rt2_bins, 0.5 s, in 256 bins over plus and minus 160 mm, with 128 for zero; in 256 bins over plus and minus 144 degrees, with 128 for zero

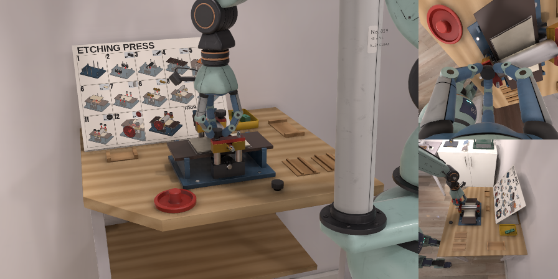R 362 266 127, 0 0 -100, 51 -86 0, 22, tips 0 -20 145, 16 10 146, -16 9 146. Base. Camera -558 561 482, 89 -27 -36, -30 -95 -2

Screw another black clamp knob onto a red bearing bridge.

0 128 128 127 128 128 73 217 128 121 131 140 133 133 118 135 133 128 128 128
